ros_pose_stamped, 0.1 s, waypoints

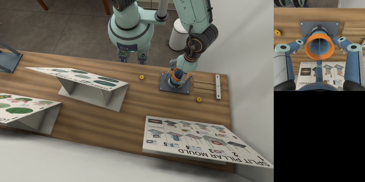R 296 347 137, 0 -1 -100, 50 87 -1, 79, tips 0 -47 146, 42 23 147, -41 23 146. Base. Camera 628 203 731, -32 -11 -94, -16 99 -6
pose: {position: {x: 0.2961, y: 0.3469, z: 0.1365}, orientation: {x: 0.258, y: 0.966, z: -0.004, w: 0.000}}
gripper: {position: 0.0790}
thumb: {thumb_x: 0.0000, thumb_y: -0.0475, thumb_z: 0.1464}
index: {index_x: 0.0421, index_y: 0.0229, index_z: 0.1466}
middle: {middle_x: -0.0410, middle_y: 0.0233, middle_z: 0.1463}
base: {forward: 0.0000, left: 0.0000, turn_left: 0.000}

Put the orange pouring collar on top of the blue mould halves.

pose: {position: {x: 0.2961, y: 0.3473, z: 0.1353}, orientation: {x: 0.258, y: 0.966, z: 0.000, w: 0.000}}
gripper: {position: 0.1018}
thumb: {thumb_x: 0.0000, thumb_y: -0.0615, thumb_z: 0.1464}
index: {index_x: 0.0539, index_y: 0.0304, index_z: 0.1466}
middle: {middle_x: -0.0536, middle_y: 0.0308, middle_z: 0.1463}
base: {forward: 0.0000, left: -0.0002, turn_left: 0.000}
